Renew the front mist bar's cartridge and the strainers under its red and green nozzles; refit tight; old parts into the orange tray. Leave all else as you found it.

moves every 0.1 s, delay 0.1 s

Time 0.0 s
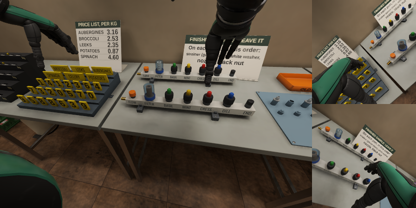C541 R534540329500600501535500594096t515488623i521606624m504606625r487607622l472604602e596514261 L420532346500600500465500406096t515512623i521394624m504394625r487393622l472396602e382546276 E521534

hold
E490500
E465502
E431503
E400505
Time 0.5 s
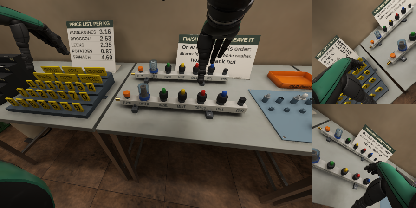C542 R527539332500600500528500596096t515488623i521606624m504606625r487607622l472604602e593514268 L411532340500600500473500404096t515512623i521394624m504394625r487393622l472396602e379545267 E517534

E384505
E386505
E407504
E441503
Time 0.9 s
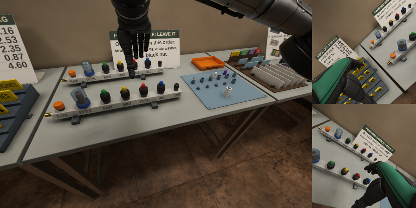C543 R478539333500600500482500598096t515488623i521606624m504606625r487607622l472604602e565514306 L370532288500600500519500402096t515512623i521394624m504394625r487393622l472396602e374545209 E490535

hold
hold
hold
hold
